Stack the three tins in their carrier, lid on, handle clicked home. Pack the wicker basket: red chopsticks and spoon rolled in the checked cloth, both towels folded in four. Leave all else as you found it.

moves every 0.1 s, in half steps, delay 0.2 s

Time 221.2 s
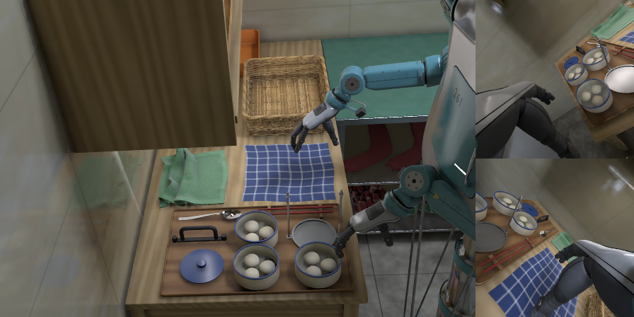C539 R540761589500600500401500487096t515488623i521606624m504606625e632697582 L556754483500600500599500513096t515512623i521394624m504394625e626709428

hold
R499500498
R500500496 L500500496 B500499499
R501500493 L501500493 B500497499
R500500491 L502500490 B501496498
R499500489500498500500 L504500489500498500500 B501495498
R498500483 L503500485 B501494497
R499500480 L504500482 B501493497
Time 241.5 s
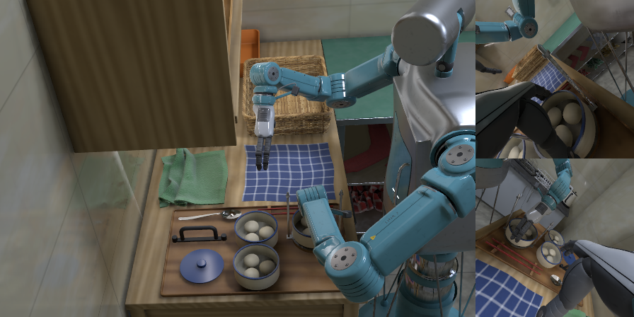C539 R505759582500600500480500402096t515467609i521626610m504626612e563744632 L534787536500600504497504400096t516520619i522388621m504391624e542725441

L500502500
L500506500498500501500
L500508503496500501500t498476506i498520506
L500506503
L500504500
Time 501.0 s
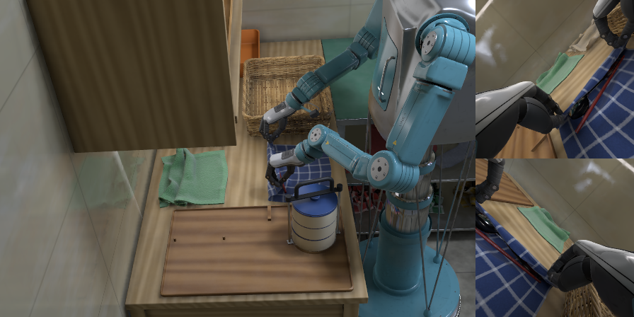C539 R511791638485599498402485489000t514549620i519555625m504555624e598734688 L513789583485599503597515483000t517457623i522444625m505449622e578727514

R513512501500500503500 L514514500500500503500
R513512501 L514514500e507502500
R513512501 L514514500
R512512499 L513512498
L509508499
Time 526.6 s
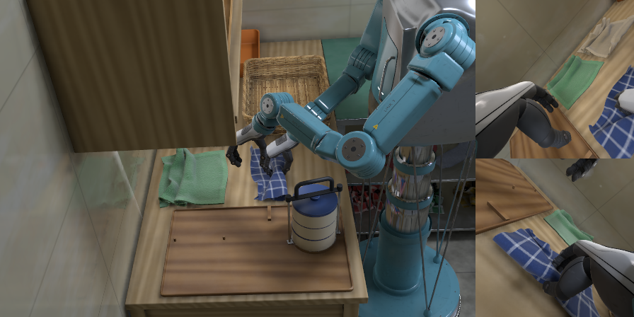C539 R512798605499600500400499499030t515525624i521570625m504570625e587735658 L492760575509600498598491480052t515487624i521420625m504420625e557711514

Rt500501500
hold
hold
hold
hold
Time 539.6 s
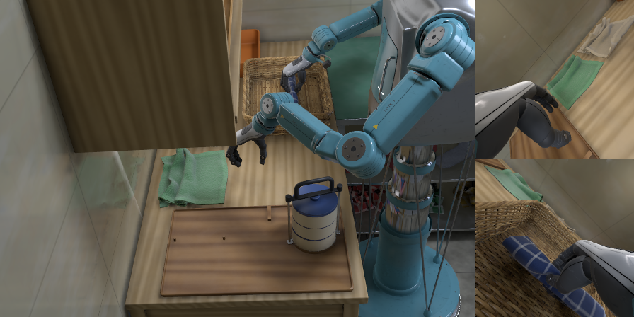C539 R531784697498600500400498501000t516543622i521558625m504557624e622716717 L492760575509600498598491480052t515487624i521420625m504420625e557711514

R480514500
R480514500
R477510502501500502500
R476508500501500504500
R474508501
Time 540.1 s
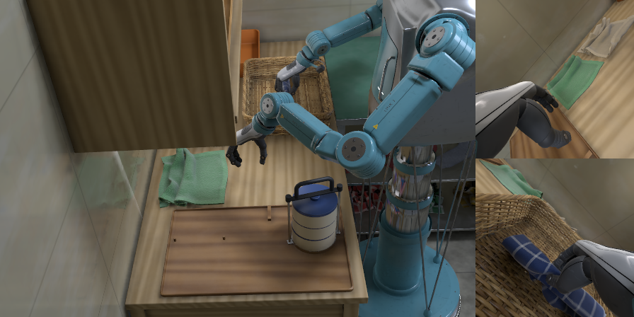C539 R526788697498600500400498501000t516543622i521558625m504557624e617719715 L492760575509600498598491480052t515487624i521420625m504420625e557711514

R474506501500500503500
R473506500500500503500
R473508500501500504500
R476506500501500504500
R478504501
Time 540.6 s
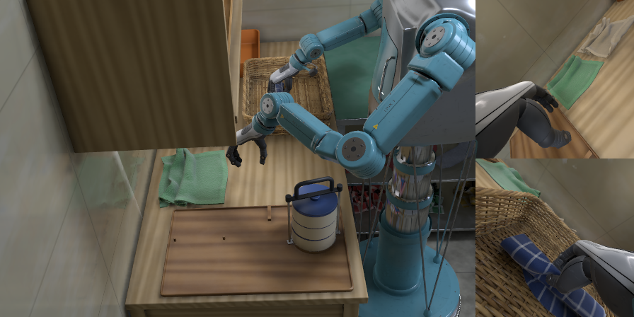C539 R519790697495600500400496501000t516543622i521558625m504557624e612721712 L492760575509600498598491480052t515487624i521420625m504420625e557711514

R478502501500500503500
R481504501501500504500
R481504501501500504500
R481504501
R486500500500500503500
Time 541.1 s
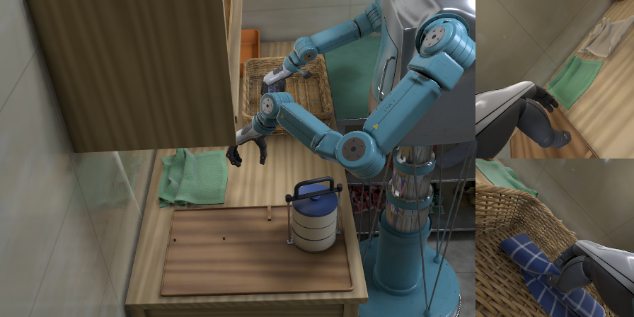C539 R513791697492600500400492501000t516543622i521558625m504557624e608723710 L492760575509600498598491480052t515487624i521420625m504420625e557711514

hold
hold
hold
hold
R502502499
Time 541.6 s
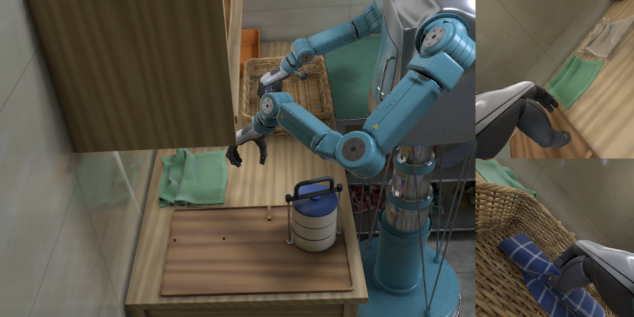C539 R511792697491600500400491501000t516543622i521558625m504557624e607723710 L492760575509600498598491480052t515487624i521420625m504420625e557711514

R503506500
R503508500
R503508500500500503500
R503508500
R504508499
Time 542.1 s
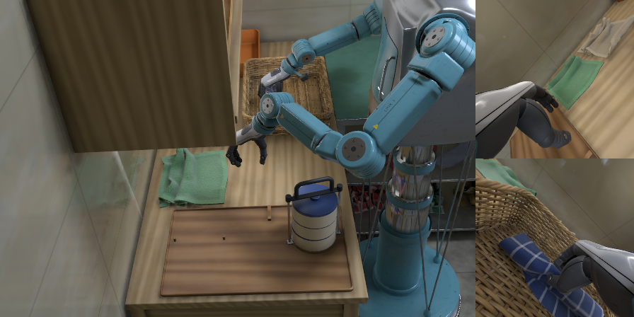C539 R511793697490600500400490500000t516543622i521558625m504557624e607724709 L492760575509600498598491480052t515487624i521420625m504420625e557711514

hold
R500502500
hold
hold
hold
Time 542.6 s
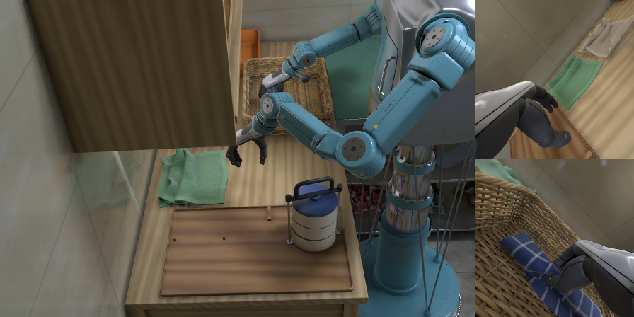C539 R511794697490599500401490501000t516543622i521558625m504557624e608724709 L492760575509600498598491480052t515487624i521420625m504420625e557711514

R500498500
Rt501511496
R503498500t500506498i500493498m500497499
R503498500t499497501i500499500m500502500
R503496500t499489502i500504501m500506501
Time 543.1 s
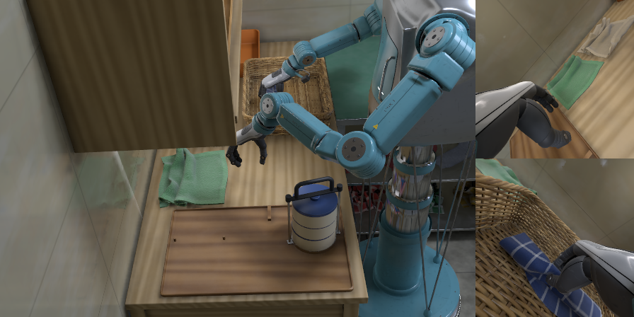C539 R512794697490599500401490501000t516543622i521558625m504557625e608724709 L492760575509600498598491480052t515487624i521420625m504420625e557711514

Rt499490502i500503501m500504501
Rt499487501i500508500m500507500
R502498499t500496501i500502500m500502500
R503496500t500493500i500507500m500506500
Rt500498500i500502500m500502500
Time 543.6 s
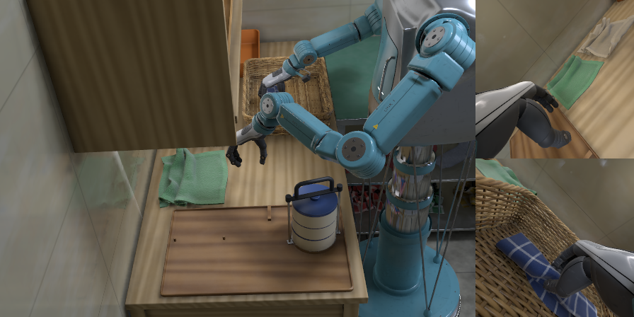C539 R512793697490599500401490501019t515529624i521564625m504564625e608724709 L492760575509600498598491480052t515487624i521420625m504420625e557711514

Rt500493500i500507500m500507500
R502498499t500499500i500501500m500502500
Rt500494500i500506500m500506500
R503498500t500498500i500502500m500501500
R503498500t500493500i500507500m500507500
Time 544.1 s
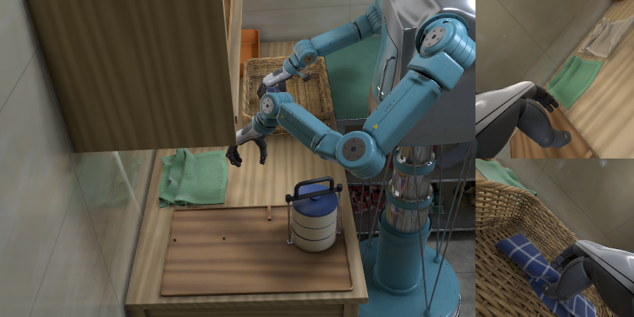C539 R512792697490599500401490501030t515524624i521569626m504570625e609723710 L492760575509600498598491480052t515487624i521420625m504420625e557711514

R503496500t500494500i500506500m500506500
R503486500
R504476499
R504472499
R504468499
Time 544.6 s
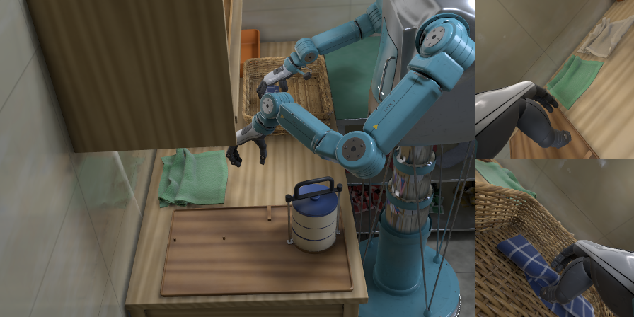C539 R513790697490599500401490501045t515517624i521577626m504577625e610722711 L492760575509600498598491480052t515487624i521420625m504420625e557711514

R506454498500500497500
R509440496501498494500
R508432494500498493500
R509432491500498493500
R506434481500496493500
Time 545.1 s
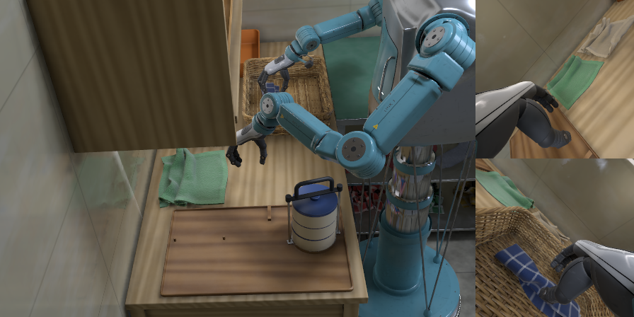C539 R515776696493600500400493500045t515517624i521577626m504577625e612718716 L492760575509600498598491480052t515487624i521420625m504420625e557711514

R506438471500496493500
R504440465500496493500e479482515
R503446466500496493500
R500466480499496496500
hold
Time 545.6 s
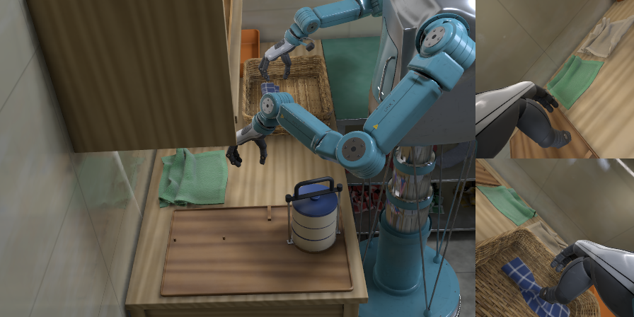C539 R517760689499600500400499497045t515517624i521577626m504577625e608713721 L492760575509600498598491480052t515487624i521420625m504420625e557711514

hold
hold
hold
B504500500
B513500500
B521500500
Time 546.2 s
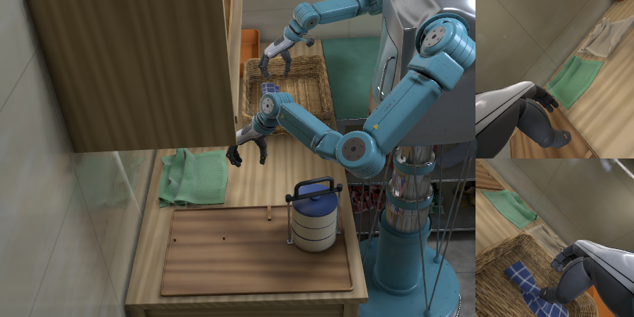C539 R517758688500600500400500495045t515517624i521577626m504577625e607712721 L492760575509600498598491480052t515487624i521420625m504420625e556711514

B519500500
B510500500
R507498500
R510496500500500500500 L507496500501500502500
hold
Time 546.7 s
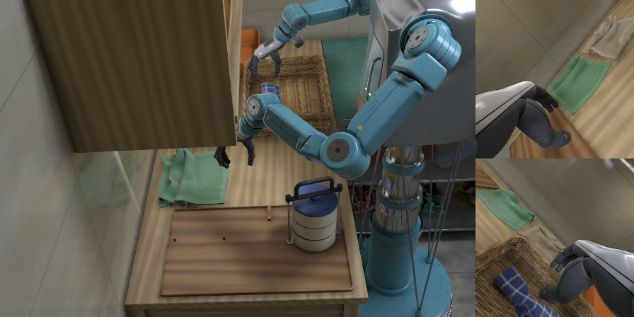C539 R509759688500600500400500495045t515517624i521577626m504577625e600712722 L483761575509600498598490480052t515487624i521420625m504420625e549711514

hold
hold
R502500499 L503498500
hold
hold
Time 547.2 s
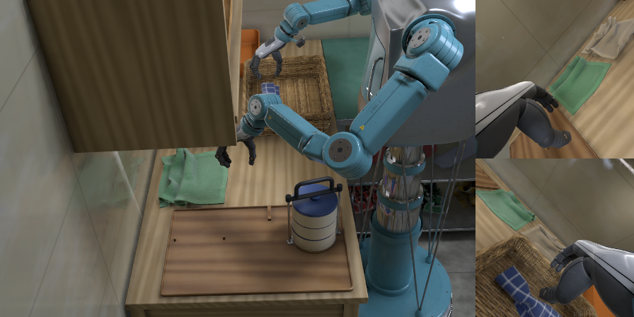C539 R510758689500600500400500495045t515517624i521577626m504577625e600712722 L484761575509600498598491480052t515487624i521420625m504420625e550711514

R489502474 L494508502501500502500t500498500i500501500m500501500
R479502446500498500500t501498500i500501500m500501500 L489514505501498504500t500496500i500502500
R474502433 L487516507501498504500t501488499i500507500m500503500
R474502433501498502500 L486516508501498504500t500497500i500502500m500501500
R475504434500498503500 L486516508501498504500t500502500m500501500
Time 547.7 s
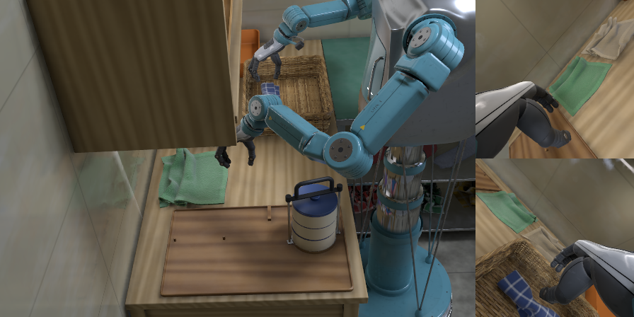C539 R507759681500600500400500495046t515516624i521577626m504578625e594717716 L483762576507600499598493481049t515484624i521421625m504420625e550712515

R475504434 L489516508501498504500i500497500
R475504434 L487516507502498506500
R473502435501498502500 L486518505502498506500
R473502435 L486516508501498504500
R472506437498498501500 L486518508499498506500
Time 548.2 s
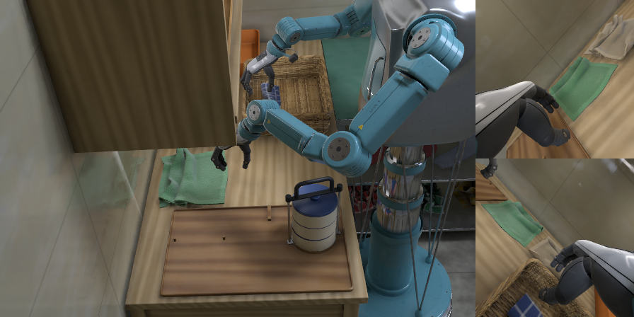C539 R500760664499600500400499494048t515515624i521578626m504578625e584725703 L479767578503600500598497483047t515484624i521422625m504422625e550714518

R457522440498496501500 L485524506
R439538445 L482532506501500504500
R430546447500496503500 L479534505
R427546446 L479536505
R428546448500498503500 L481534504501500504500
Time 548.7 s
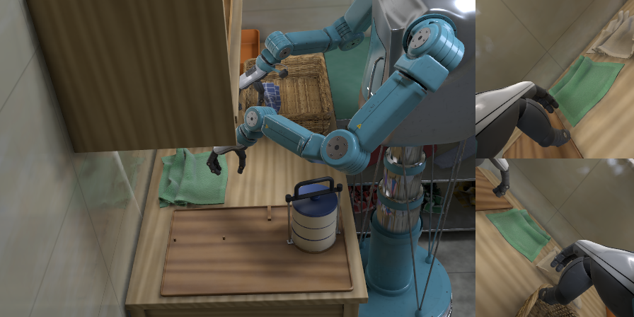C539 R488766648498600500400498491048t515515624i521578626m504578625e572728689 L475773580499600500599501484048t515484624i521422625m504422625e549716523

R432548450500496503500 L481534504
R444552466 L481536504
R457556481501500504500 L480534507501500502500
R464558491 L479534505501500504500
R469556491498500504500 L481532504501500504500
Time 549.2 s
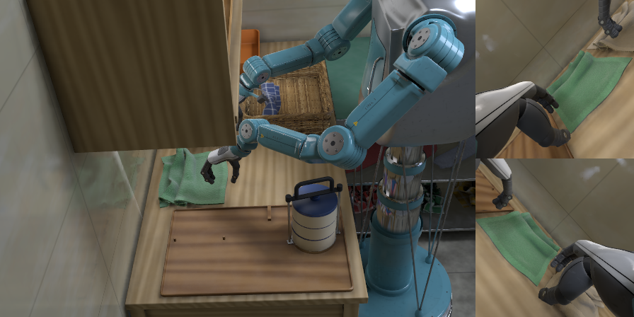C539 R471779636497600500401497488048t515515624i521578626m504578625e560725673 L469783581497600500599503483048t515484624i521422625m504422625e548717531

R479536495 L488520504
hold
hold
hold
R500500500
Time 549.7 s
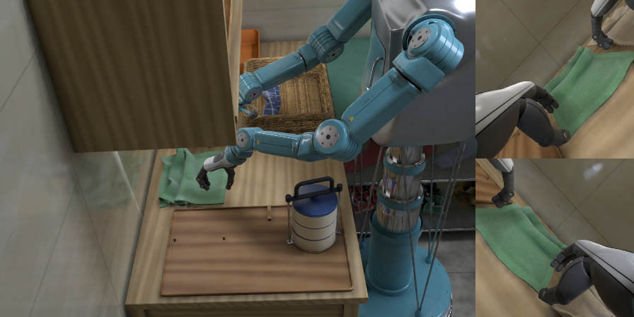C539 R466788635495600499401495488048t515515624i521578626m504578625e556723668 L466788582495600501598505483048t515484624i521422625m504422625e547717536

hold
hold
R497514500 L497514500
R496528498 L496528498
R494534499 L494534499
R493532500 L496532498
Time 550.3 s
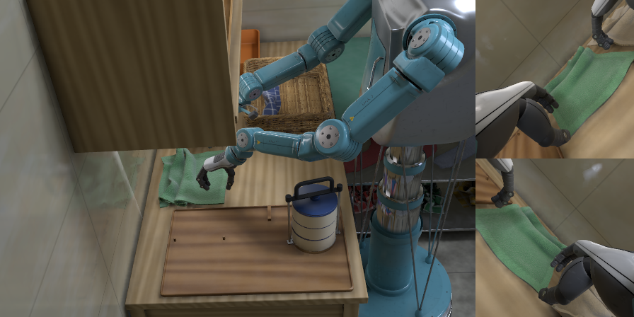C539 R466790635495600499401495489048t515515624i521578626m504578625e555722666 L466790582495600501599505484048t515484624i521422625m504422625e547717538

R497524500 L497524500
R500516500 L499516498
R500512500 L498512501
R500512500 L500512500
R500512500 L500512500
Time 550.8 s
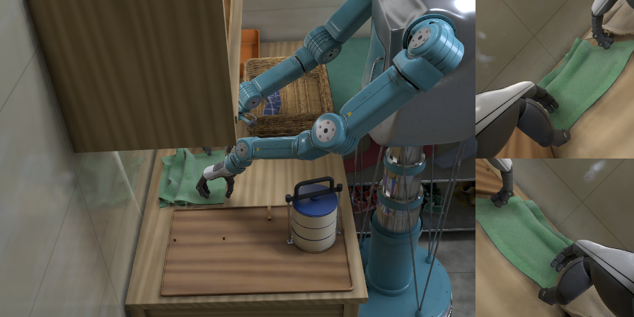C539 R465796634495600499401495488048t515515624i521578626m504578625e553720662 L465796581495600501598505483048t515484624i521422625m504422625e547717543

R500510500 L500512500
R500506500
Rt500501500
Lt500500501
hold
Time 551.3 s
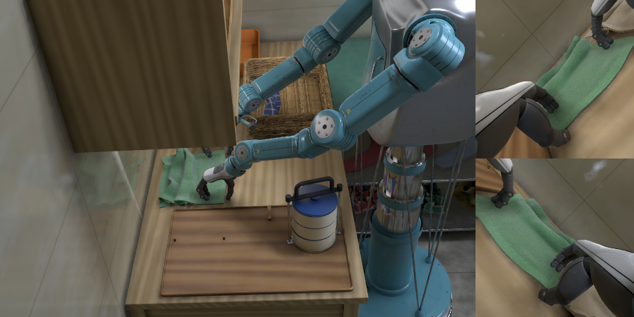C539 R465798634495600499401495488048t515514624i521578626m504578625e552719660 L465798582495600501598505483048t515485624i521422625m504422625e546716545

hold
Rt500503500i500498500m500499500 Lt501497500i500501500
Rt501511499i500493499m500497500 Lt501489499i500506500m500503500
Rt501518497i500489498m500495499 Lt502482497i499511499m500506499
R500506500t502526494i500484497m500491498 Lt502474494i499516497m500509498
Rt499496501i500503501m500499501 Lt502479494i499514497m500509498
Rt499487503i500508502 Lt500492498i500507499m500506500
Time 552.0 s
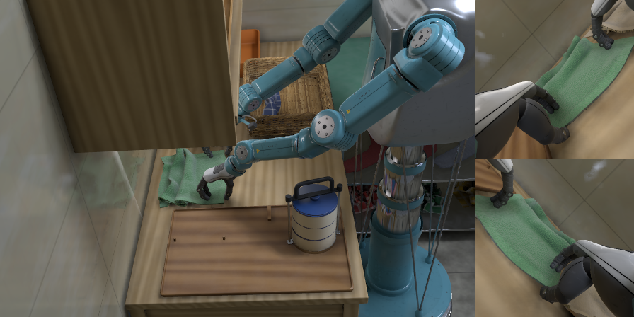C539 R465798634495600499401495488030t516527623i521570624m504574624e551719660 L465798582495600501598505483030t516473623i521429624m504426624e546716545

Rt499481504i500512502m500505502 Lt499502502i500501501m500503501
Rt500491501i500508501 Lt499507503i501498501
Rt500495500i500503500m500501500 Lt499506503i500498502
Ri501500500 Lt500507502i500496501m500499501
Ri500498500m500499500 Lt500510502i500493501m500496501
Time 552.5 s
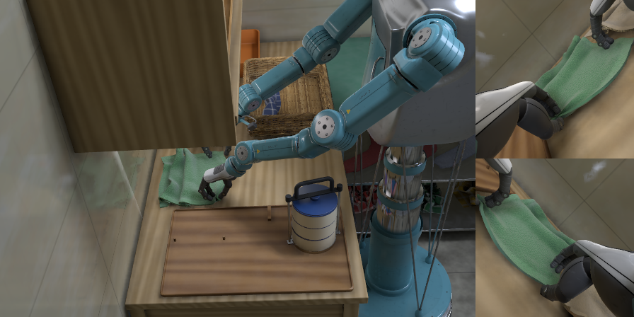C539 R464798634495600499401495488041t515520625i521577626m504575626e551718660 L465798582495600501598505483013t516464622i521437623m504433624e546716545

Rt500506499i500496499m500498499 Lt500512501i500491501m500494501
Rt501516497i499490498m500494498 Lt499511501i501492501m500494501
Rt502525494i499485497m500492498 Lt499510501i501494501m500495501
Rt502522494i500486497m500492498 Lt499508501i501495501m500496501
Rt500509498i500493499m500495500 Lt500507501
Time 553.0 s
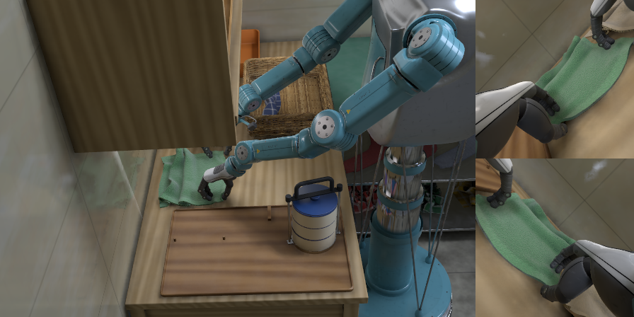C539 R465798634495600499401495488027t516529623i521570624m504571624e551718660 L465798582495600501598505483032t515475624i521429625m504428625e546716545

Rt499500501 Lt500502500i500501500m500501500
Rt499494503i500501501m500501501 Lt501492499i499505499m500502499
Rt499487504i500505502m500504502 Lt501482497i499511498m500506499
Rt499483504i501508502m500506502 Lt502474493i499516496m500508498
Rt499486503i501508502 Lt502479493m500508498
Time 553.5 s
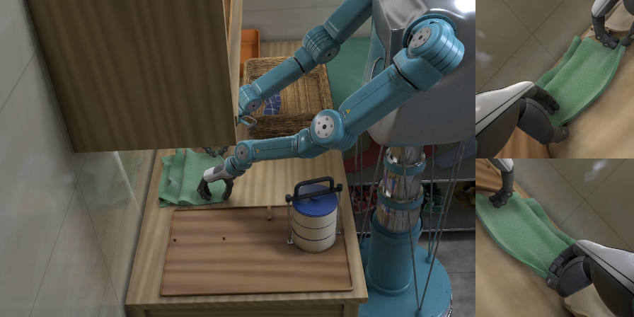C539 R465799634495600499401495489010t516539621i521562624m504565624e551719660 L465798582495600501598505483033t515476624i521429625m504428625e546716545

Rt499491501i501508501m500505501 Lt501493498i500506499m500505499
Rt499493501i500506501m500504501 Lt499502502i500501501m500501501
R501506502t500493500 Lt499505503i500499501
Rt500496501i500501501m500500501 Lt499505502
Ri500499500 Lt499506502i500497501m500499501
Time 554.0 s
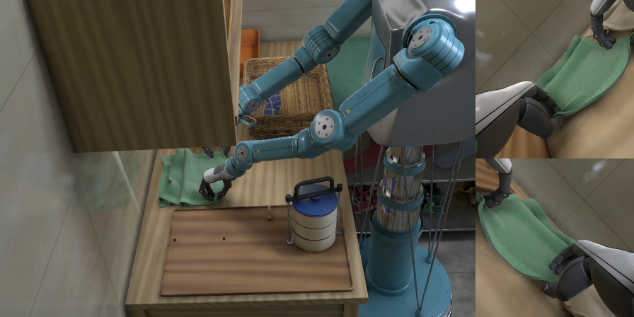C539 R464798634495600499401495488031t515525624i521572626m504571625e551718660 L465798582495600501598505483007t516459621i521439624m504436623e546717545

R501506502t500505500i500495499m500499500 Lt499510502i500494501m500497501
Rt501515497i500489497m500495498 Lt499512502i501492502m500496502
Rt501519495i499488497m500494498 Lm500495501
Rt501512497i499493498 L497504500t500508501i501494501m500496501
Rt500502500i500498500m500498500 Lt500506501m500496501
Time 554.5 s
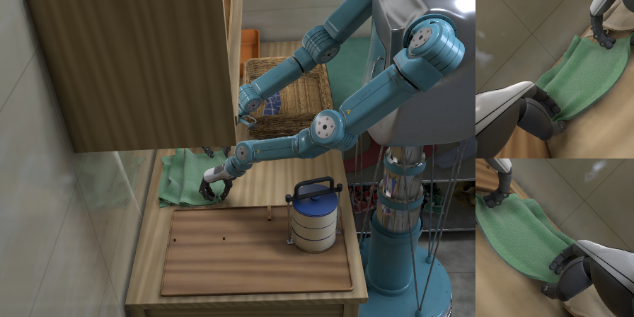C539 R464798634495600499401495489020t516531623i521565624m504568624e551718660 L465798582495600501598505483022t515471624i521434625m504434625e546717545

Rt500495502i500501501m500500501 Lt500506501
Rt499495502i500502501
Rt500495501i500502501m500501501 Lt500498500i500501500m500501500
Rt500495501i500503501 Lt501488497i499508498m500504499
Rt500493501i501505501m500502501 Lt502478494i499514497m500507498
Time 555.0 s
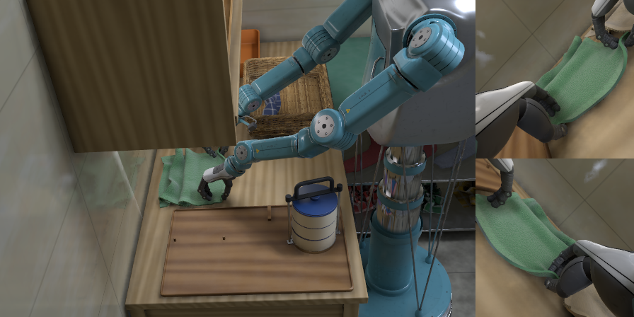C539 R464798634495600499401495488014t516535623i521562624m504565624e551718660 L464798582495600501598505483029t515474624i522430625m504430625e546716546

Rt499494501 Lt502476492i499515495m500508497
Rt499494501i500505501m500503501 Lt501487496i500509498m500505499
Rt499494501i500504501 Lt500498500i500503500
Rt500498501i500501501m500500501 Lt500501501i500502500m500500501
Rt500506499i500497499m500499500 Lt500502501i500501500
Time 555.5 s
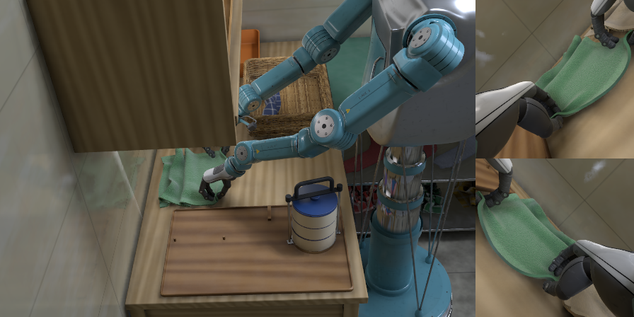C539 R464798634495600499401495488023t515528624i521567625m504566625e551718660 L464798581495600501598505483005t516459621i521440624m504438623e546716546

Rt501515496i500491498m500496499 Lt499503501i500500501m500500501
Rt502522493i499487496m500493498 Lt499504502i500499501
Rt501514496i499491498m500495499 Lt499504502i500498501
Rt500504499i500497499
Rt500505499i500496499m500498500 Lm500499501
Rt500503499i500497499 Lt500503501i500497501
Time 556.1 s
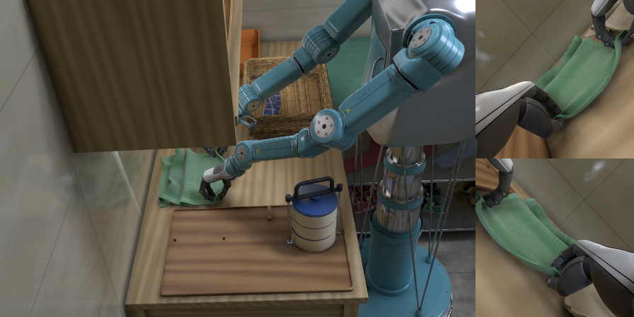C539 R464799634495600499401495488004t516541621i520559624m504562624e551718659 L464798582495600501598505483010t515464623i521440624m504438624e546716546

Rt501509497i500492498m500496499 Lt500504501i500498501m500500501
R498504501t501511496i500491497m500495498 Lt500505501m500500501
Rt501515494i500489496m500494498 L500504500t500501501i500498501m500498501
Rt501516493i499488495m500494498 Lt501491498i500504499m500501500
Lt502481493i500510496m500505498
Rm500494498 Lt502476490i500514494m500507497
Rt502516493i500487495 Lt501484493i500511496m500505498
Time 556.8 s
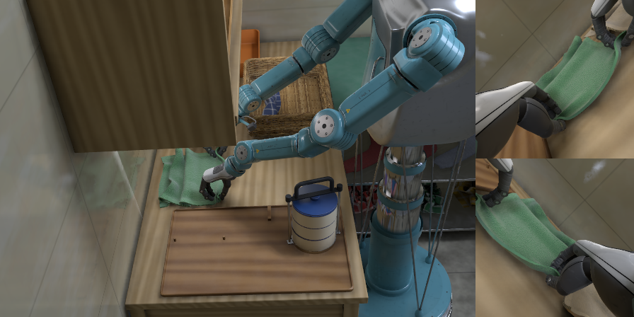C539 R464798634495600499401495488003t516542621i521559624m504560624e551718659 L464798582495600501598505483008t516463624i521440625m504438625e546716546

Lt501487495i499509497
Rm501494498 Lt501483493i499512496m500504499
Lt501482492i499513495m500505498
Rt501517493 Lt501481491
Li499514495
Rm500494498
Ri498486495m500493498
L499504498m501505498
Lt501481491
Rt502518492m500493497
Ri500485494 Lt501480491m500505498
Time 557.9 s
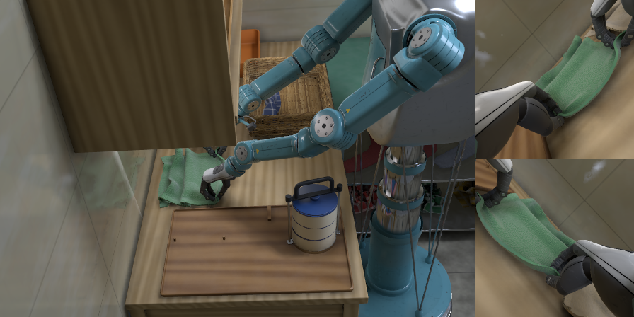C539 R464798634495600499401494488002t516541622i520559624m504559624e551718659 L464798582495600501598505483002t517459622i521442624m504442623e546716546

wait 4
R507494503 L506494501
R514484502 L513484501
R518478502 L516476498i499515494
R519474499 L516474498m500505498e509504457
R519476499 L516476498
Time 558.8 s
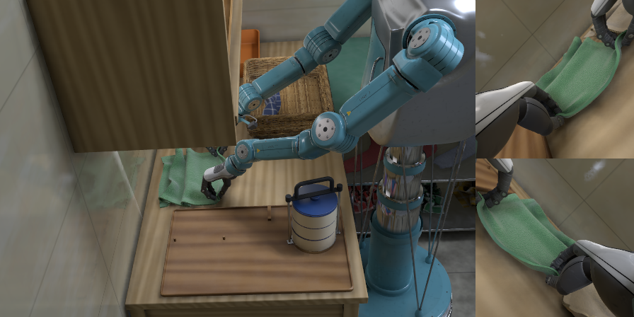C539 R466796634495600499401495489002t517541622i522559624m504558624e555722664 L466796582495600501598505483001t517458622i521442625m504442623e548718540

R519476499 L519476499
R528476502 L530476501
R540478501e534520534 L542476500
R548478502500500497500 L548478498499500498500
R549478499 L546478499
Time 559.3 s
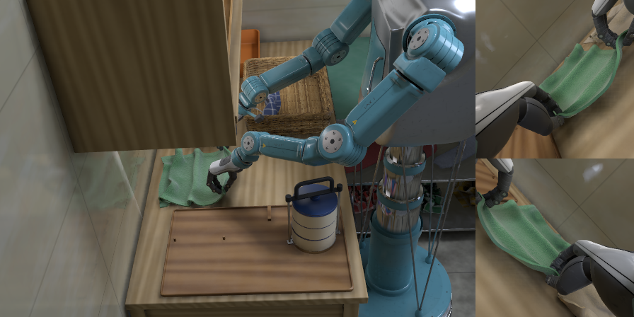C539 R472790634495600499401495489002t517541622i522559624m504558624e563727671 L472790581495600501598505483001t517458622i522442624m504442624e552720530

R547476501 L546478499500500497500
R547478501 L546478499
R549488499 L549486499m500505498
R550496498 L549496499
R552500500 L549500499e523506476
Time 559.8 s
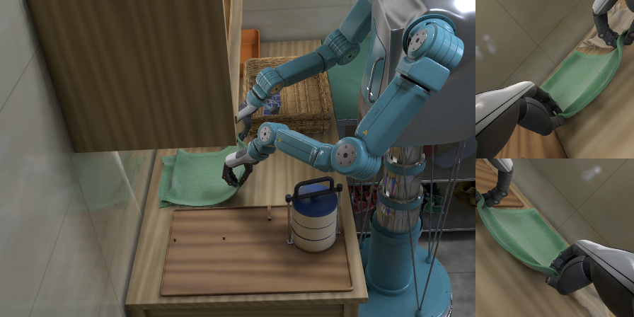C539 R485784634496600499401496489002t517541622i522559624m504558624e574732678 L485784581496600501599504484001t517458622i522442624m504443624e558723521

R550500498 L549500499
R552502500 L553502499
R550500498 L552502500
R550500498 L550502498
R552500500 L550500498
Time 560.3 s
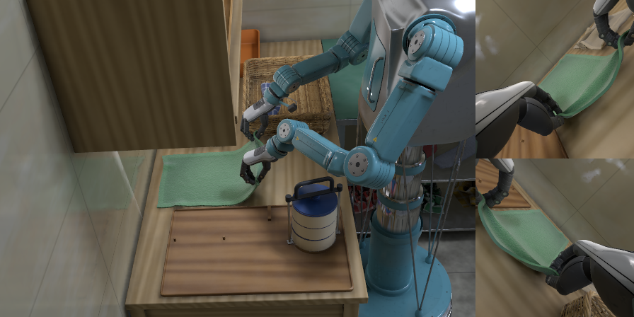C539 R499784634496600499401496488002t517541622i522559624m504558624e585735682 L498784581496600501599504484001t517458622i522442624m504443624e566725515

R552502500502500499500 L550500498
R552502500 L550500498
R550500498e536500516 L550502501e522502486
R550500498 L549502499
R546506499 L546506499
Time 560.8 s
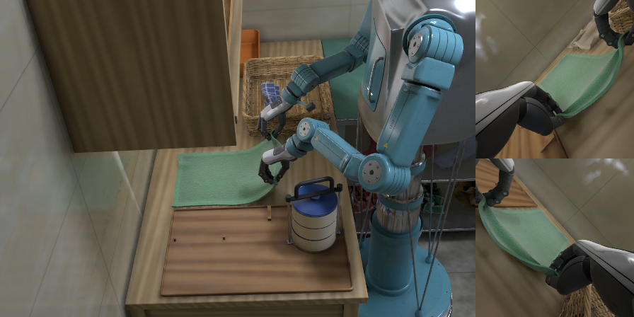C539 R513784634496600500401496489002t517541622i522559624m504558624e595736685 L512784581496600501599504484001t517458622i522442624m504443624e573727511

R542512500 L542512500
R539514499 L539514499499502498500
R537514500500498500500 L539516499
R537516500 L539514499
R540514501 L537514500
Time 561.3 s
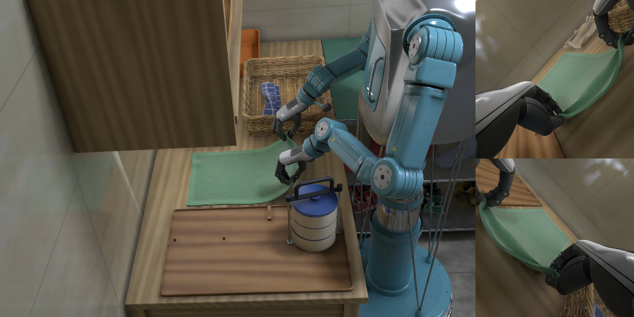C539 R524786634496600500401496488002t517541622i522559624m504558624e604735687 L523786581497600500598503483001t517458622i522442624m504443624e580728509

R539514499 L537514500500502500500
R536514499500498500500 L534514500
R523510501 L522508499
hold
R500500500 L500500500
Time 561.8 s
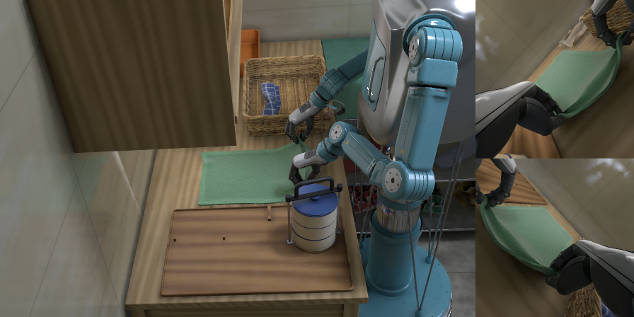C539 R534790634496600500401496487002t517541622i522559624m504558624e612734689 L533790581497600501598503482001t517458622i522442624m504443624e585729508

hold
hold
R509488499501500494500 L509488499499500496500
R519476499500500490500 L519476499499502491500e490492490
R523470501502498489500 L522472499497502490500
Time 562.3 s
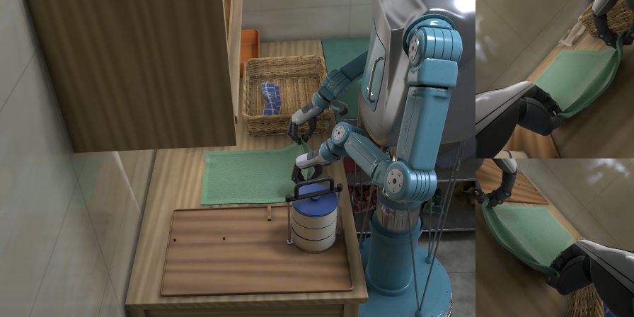C539 R535790634497600500401497487002t517541622i522559624m504558624e612734689 L533790581497600501598503482001t517458622i522442624m504443624e585729508

R523472501502498489500 L522472499497502490500
R523472501502498489500 L522470499497502490500
R523470501502498489500t501519492 L520470498497502490500
R520466500502498489500e489500505 L518468497498502487500
R514464500502498489500e485500503 L516464498498502487500
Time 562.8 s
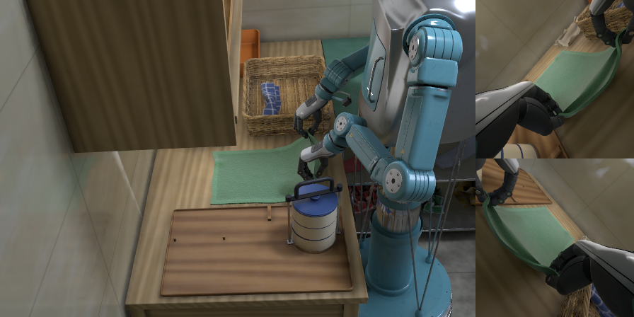C539 R541782634507600501401507485002t517541622i522559624m504558624e612734690 L540782580506600499598494480001t517458623i522442624m504443624e584727506

R513462501502500489500e484502499 L514462500497500490500
R513460501502500489500 L513462498497500490500
R514462500502498489500 L513462498496502488500
R512464499502498489500 L512464499497502490500
R506478501 L507476500
